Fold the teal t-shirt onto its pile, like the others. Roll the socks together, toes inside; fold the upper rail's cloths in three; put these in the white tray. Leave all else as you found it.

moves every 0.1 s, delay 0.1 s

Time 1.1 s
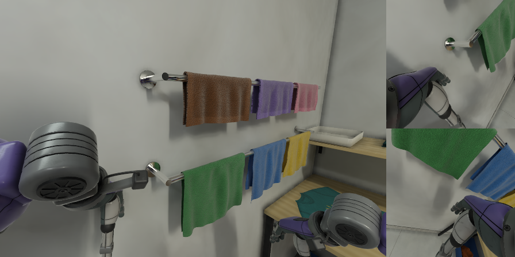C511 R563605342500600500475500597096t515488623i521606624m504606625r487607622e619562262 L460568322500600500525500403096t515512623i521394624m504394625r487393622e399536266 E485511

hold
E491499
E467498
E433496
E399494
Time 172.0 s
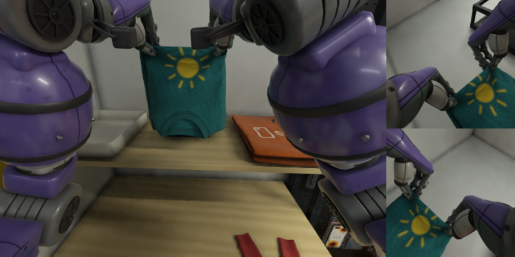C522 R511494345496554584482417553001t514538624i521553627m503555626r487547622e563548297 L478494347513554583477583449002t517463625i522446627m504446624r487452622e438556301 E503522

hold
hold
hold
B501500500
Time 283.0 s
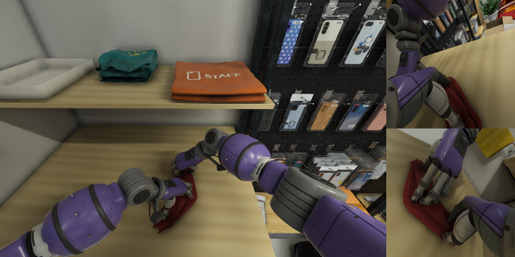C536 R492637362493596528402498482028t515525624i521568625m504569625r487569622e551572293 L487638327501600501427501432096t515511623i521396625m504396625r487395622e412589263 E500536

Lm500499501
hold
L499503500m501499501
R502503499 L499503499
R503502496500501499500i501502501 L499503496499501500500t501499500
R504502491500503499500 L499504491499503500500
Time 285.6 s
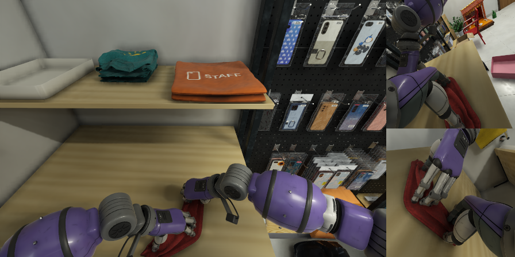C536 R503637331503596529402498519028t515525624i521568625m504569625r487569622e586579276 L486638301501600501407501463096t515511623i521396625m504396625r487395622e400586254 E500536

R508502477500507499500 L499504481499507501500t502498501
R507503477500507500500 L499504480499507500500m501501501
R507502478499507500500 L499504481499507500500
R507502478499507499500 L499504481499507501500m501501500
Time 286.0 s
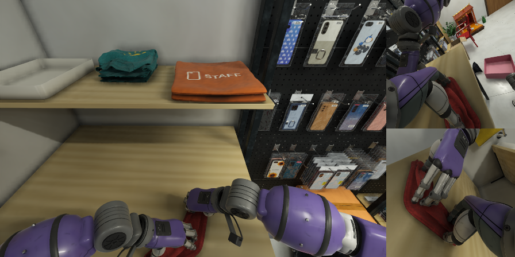C536 R506637322506596529404497529028t515525624i521568625m504569625r487569622e591581270 L486638293501600501404501472096t515511624i521396625m504396626r487395622e398584252 E500536

R507502477500507499500 L499504481499507501500
R507502476500507499500 L500504481499507500500
R507502477499507499500 L500503482499507500500
R507502478499506500500 L500503482499507501500
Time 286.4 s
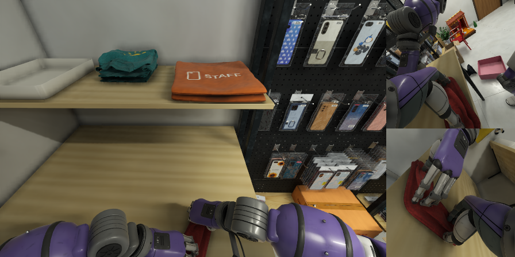C536 R509637311510596528408498539028t515525624i521568625m504569625r487569622e595585261 L486638286501600501401501483096t514511623i521396625m504396625r487395622e396583250 E500536

R507503478500506500500i500501500 L499503482499507501500
R506502481500505499500 L499503485499506500500t503498501
R504502486499504499500 L500503488499504500500
R502502492
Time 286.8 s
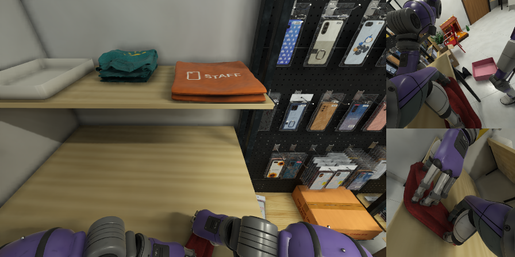C536 R511637304511596527411498545028t515525624i521569625m504569625r487569622e597587256 L486638280501600501400501491096t515511624i521396625m504396625r487395622e395583249 E500536

R501502497i501499500
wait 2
Ri500499500 Lm500501501
hold
E500509
E500531
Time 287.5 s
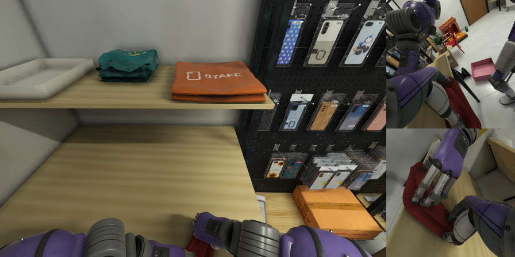C536 R511637303511596527411498546028t515525624i521569625m504569625r487569622e597587255 L486638280501600501400501491096t516511624i521396625m504396625r487395622e395583249 E500536

Ri501499500 L499504499t501498501 E500560
E500580
Ri501498500 E500580
Lt501498500 E500556
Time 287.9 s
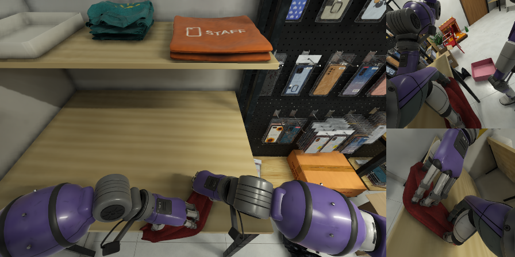C550 R511632306511596527411498546028t515525624i521568625m504569625r487569622e597582257 L486633282501600501400501491096t516510624i521396625m504396626r487395622e395578251 E500549

Lt500498500
Ri500499501
Lm501501500
hold
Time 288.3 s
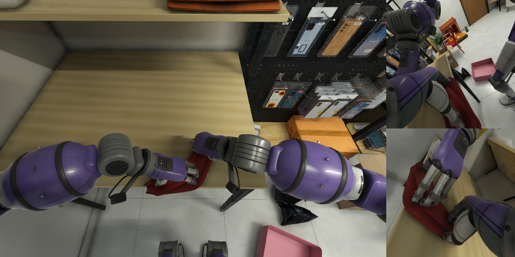C558 R511629308511596527411498546028t515525624i521567626m504569625r487569622e597579259 L487630284501600501400501491096t515510623i521396625m504396626r487395622e395575253 E500558

Lt501500500
Ri500501500 L499503499t500502499
Lt500504499
R502503499i500501499 L499503498t500504498m501500500
R502503498 L499503497499499501500
R501503498 L500503496499497501500
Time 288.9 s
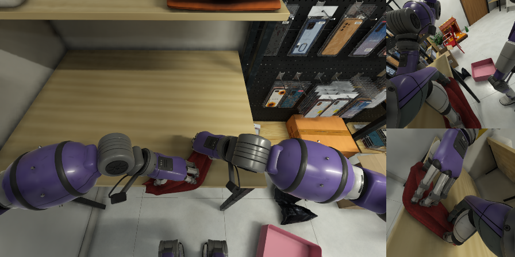C558 R511629307511596527411498546028t515525624i521568625m504569625r487569622e597579259 L487630284501600501400501491096t515514622i521396625m504396625r487395622e395575253 E500558

R501502497 L500503496m501501501
hold
L499502498500499501500
Lt499500500
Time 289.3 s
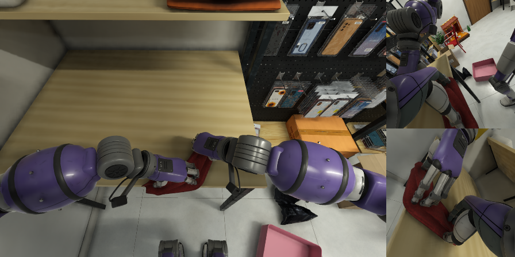C558 R511630307511596526411498546028t515525624i521568625m504569625r487569622e598579259 L487630283501600501401501488096t515514621i521396625m504395625r487395622e395575252 E500558

L499503499499500501500
Ri500500501
Lm501502501
hold
hold
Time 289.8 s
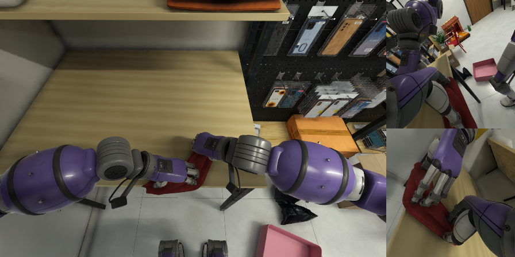C558 R511629307511596526411498546028t515525624i521568626m504569625r487569622e598579259 L487630282502600501401502488096t514514621i521396625m504395625r487395622e395575252 E500558

hold
Ri501500500
L499502499
R501500500 L499500499
R501498500 L499498500
R501496500 L499496500t500498502
R500492500 L500493500t501497503
R500489500 L500489500
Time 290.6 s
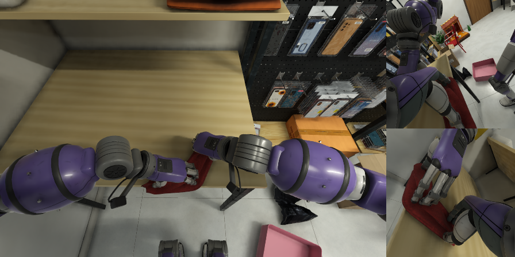C558 R511628307512596526411498546028t515525624i521568626m504569625r487569622e598579259 L486629282501600500401501488096t514513622i521396625m505397626r487395622e394575252 E500558

R500485500 L500484500m499499500e497493506
R500479500 L500479500m499499499
R500474500 L500474500
R500471500e502490511 L500471500
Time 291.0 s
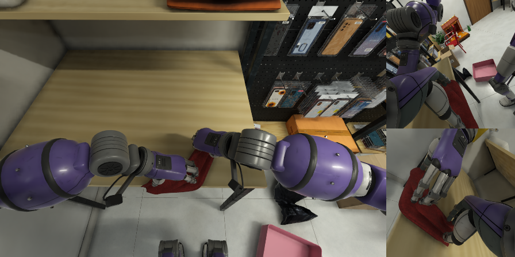C558 R511622307512596526411498546028t515525624i521568626m504569625r487569622e598577261 L486623282501600500401501488096t515511623i521396625m504396626r487395622e393573254 E500558

R500475500e502491511 L500475500
R500487499e501495506 L500487500
hold
R500500500
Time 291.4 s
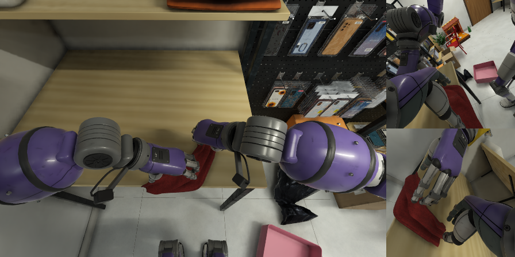C558 R511613306512596526411498546028t515525624i521568626m504569625r487569622e599574264 L486613282501600500401501488096t515511623i521396625m504396625r487395622e392570256 E500558

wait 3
R501500500 L501500501
R502500501500501500500 L503500502 B499501501
R504500502 L504500502500501500500 B498502503
R505500502500501500500 L505500502 B498503505
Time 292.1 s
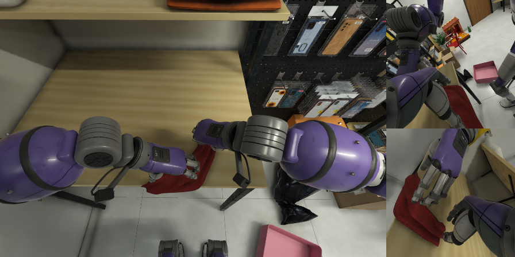C558 R512612307512596526411498546028t515525624i521568626m504569625r487569622e599574264 L487613282501600500401501488096t515511623i521396625m504396625r487395622e393570257 E500558

R507500502500501500500 L506500503500501500500 B497504506
R509500503500501500500 L508500505500501500500 B496505506
R511500504500502500500 L509500505500502500500 B495506507
R512500504500502500500 L511500505500502500500 B495506509
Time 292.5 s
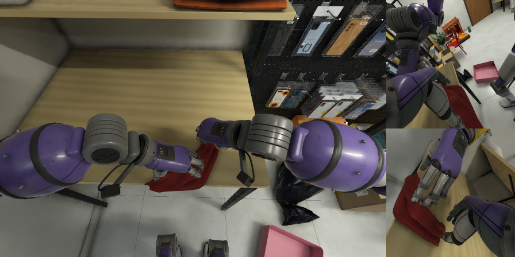C558 R515613308512596526412498548028t515525624i521568626m504569625r487569622e602572263 L489613284500600500401500489096t515511623i521396625m504396625r487395622e396572259 E500558

R514500505500502500500 L512500507500502500500 B494507511
R516500505500502500500 L514500508500502500500 B494508512
R517500505500503500500 L515500507501503500500 B493508512
R518500506500503500500 L516500508501503500500 B492509513
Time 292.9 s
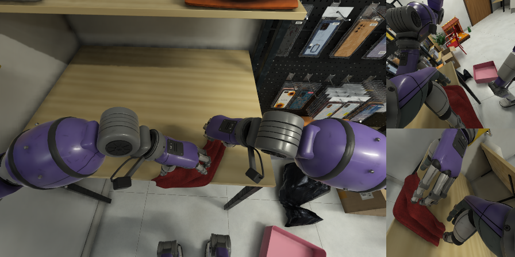C558 R520612310513596525414498550028t515525624i521568626m504569625r487569622e605569261 L494613287500600500400500492096t515511623i521396625m504396625r487395622e401575264 E500558

R520500506500503500500 L517500508500503500500 B491510514
R521500505500503500500 L519500508500503500500 B491511515
R522501506500503500500 L520500509500503500500 B491511516
R523501506500503500500 L520500509500503500500 B490511516
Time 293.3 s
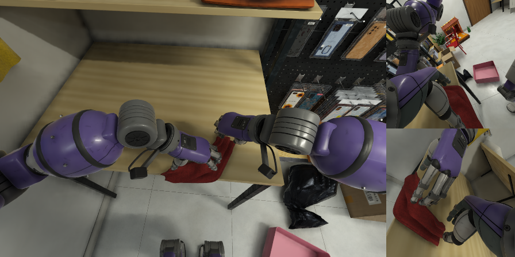C558 R529612312514596525416498554028t515525624i521568626m504569625r487569622e611565257 L502614290500600500400500497096t515511623i521396625m504396625r487395622e408578270 E500558

R525500506500504500500 L522500509500504500500 B490511517
R525499505500504500500 L523500509500504500500 B489512518
R526500506500504500500 L523500509500504500500 B489513518
R527501506500504500500 L524500510500503500500 B489513519
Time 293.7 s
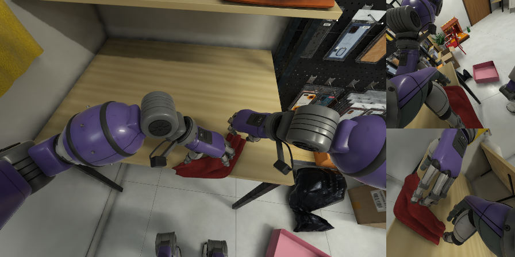C558 R539612314515596524419498558028t515525624i521568626m504569625r487569622e615559252 L511614294500600500400500502096t515511623i521396625m504396625r487395622e417579276 E500558

R527500505500504500500 L524500509500503499500 B489513519
R528500505500504500500 L525500508501504499500 B489513519
R529500504500504500500 L526499508501504500500 B488514519
R528500503500504499500 L526499508500504500500 B488514520
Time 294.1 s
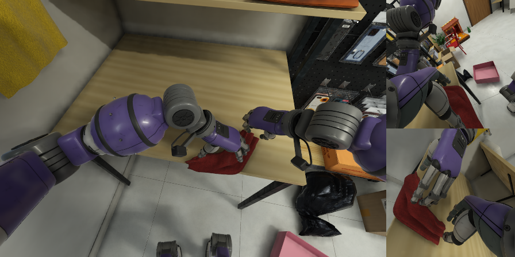C558 R550613317517596523422498563028t515525624i521568626m504569625r487569622e620552247 L521614298501600500400501508096t515511623i521396625m504396625r487395622e428580281 E500558

R528500503500504500500 L526500508500504500500 B488514520
R528500503500504500500 L526500507500504500500 B488513520
R529500503500504500500 L526500507500504500500 B488513519
R528500502500504500500 L526500506500504499500 B489513519
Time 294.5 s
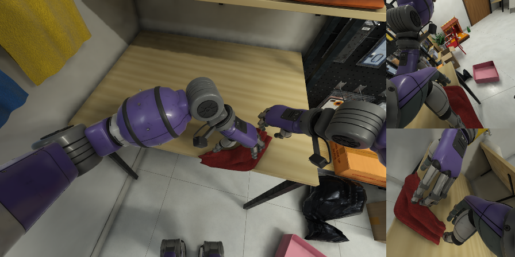C558 R562613318518596522426498567028t515525624i521568626m504569625r487569622e623544242 L532614301500600500401500514096t515511623i521396625m504396625r487395622e439579286 E500558

R527500502500504500500 L525500505501504499500 B489513519
R526500502500504500500 L524500506501504500500 B489513519
R526500501500504500500 L524500505500503500500 B489513518
R525500500500503500500 L523500504500503500500 B490512517
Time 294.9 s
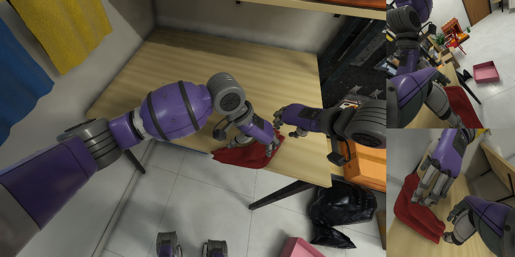C558 R574613319519596521430498572028t515525624i521568626m504569625r487569622e625538238 L542614303500600500402500519096t515511623i521396625m504396625r487395622e450577288 E500558

R524500500500503500500 L522499504500503500500 B490511516
R524500501500503500500 L522500504500503500500 B491511516
R522500500500503500500 L520500502501503500500 B491510515
R520500500500503500500 L519500502501503499500 B492510514
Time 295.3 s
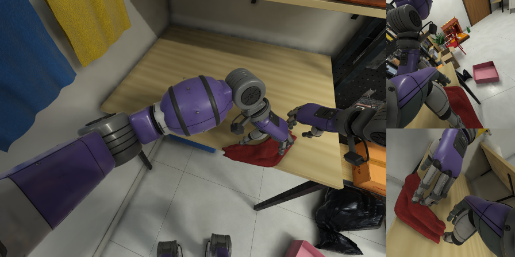C558 R584613319520596520434498575028t515525624i521568626m504569625r487569622e626533236 L552613305500600499403500524096t515511623i521396625m504396625r487395622e460575290 E500558

R519500499500503500500 L517500503500503499500 B492509513
R518501499500503500500 L517500503500503500500 B493508513
R516500499 L516500502 B493508512
R515500499500502500500 L514500500500502500500 B494507510
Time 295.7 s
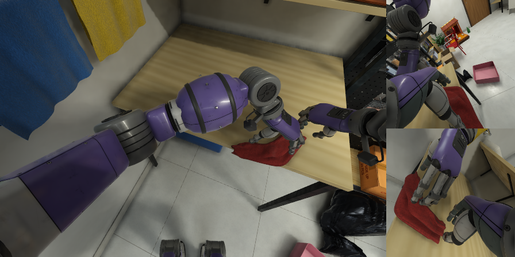C558 R592613319521596519437498578028t515525624i521568626m504569625r487569622e626529234 L560613306501600500404501528096t515511623i521396625m504396625r487395622e469572290 E500558

R513500500500502499500 L512500501 B494506509
R511500499500502499500 L510500501500501500500 B495505508
R510500499 L510500501500501500500 B496505506
R508500499500501500500 L508500501500501500500 B497504505
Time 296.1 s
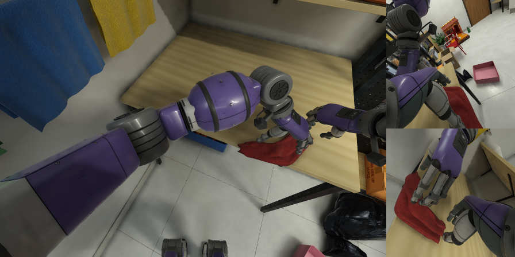C558 R597612318522596519439499579028t515525624i521568626m504569625r487569622e626527233 L565614306500600500405500530096t515511623i521396625m504396625r487395622e475570289 E500558

R506500500 L505500501500501500500 B498503504
L503500501 B499502503
R502500500 L503500500
R501500500
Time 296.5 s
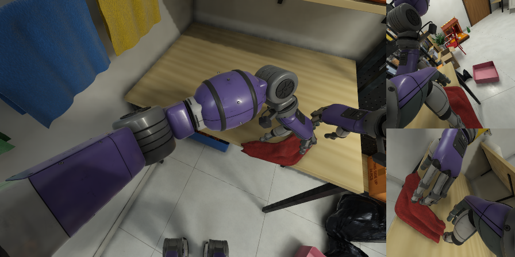C558 R600612318522596519440499580028t515525624i521568626m504569625r487569622e626526232 L567614307500600500405500532096t515511623i521396625m504396625r487395622e478569289 E500558

hold
hold
hold
R500497500 L500497500
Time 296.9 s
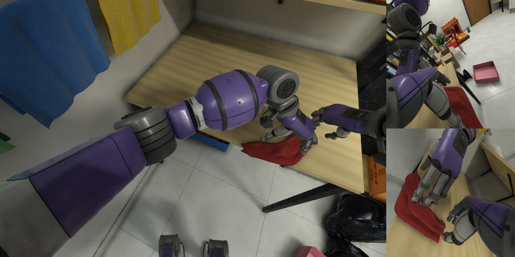C558 R600612318522596519440499580028t515525624i521568626m504569625r487569622e626526232 L568614307500600500405500532096t515511623i521396625m504396625r487395622e478569289 E500558

R500489501501500500500e500491499 L500489501501500500500e504494493
R500478502e500484497 L500479502e507485486
R500470502502500500500e500481494 L500471502502500500500e509476483
R500472501e500484493 L500473501e509474483
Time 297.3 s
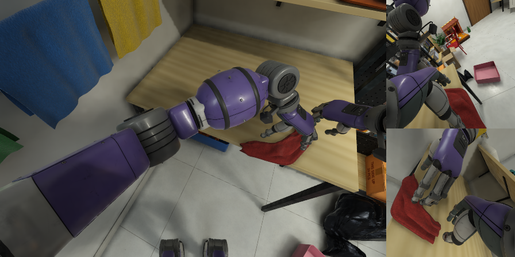C558 R600611321522595520440497580028t515525624i521568626m504569625r487569622e626528234 L568612310500600501405500531096t515511623i521396625m504396625r487395622e479571289 E500558

R500476500e499488493 L501475499e510474483
R500484498499500500500e499495493 L500482498499500500500e511475481
R500494498498500500500e498504494 L500493497498500500500e511479481
R500503497 L500503497498500500500e508491487
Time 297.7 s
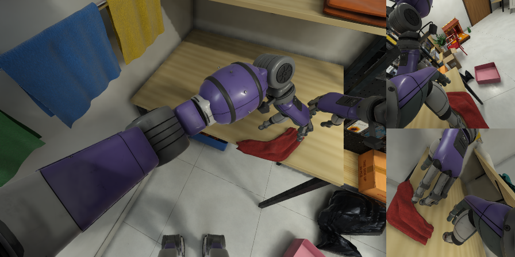C558 R600612329522595521440497580028t515525624i521568626m504569625r487569622e626533239 L568613318500600501405500531096t515511623i521396625m504396625r487395622e484571290 E500558

R500505498498500500500 Le504501495
hold
hold
hold
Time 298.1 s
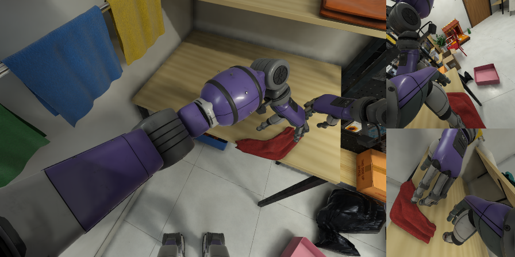C558 R600615330522596518440499580028t515525624i522568626m504569625r487569622e626536239 L568616318500600500405500531096t515511623i521396625m504396625r487395622e486570288 E500558

Rt500499500i499502500m500499500
Rt500492502i499510502m500491495r500496498
Rt500479502i497523502m501482480r501482487
Rt500472500i495530499m502477462r502471466
Rt500472497i495526496m502485460r502476456
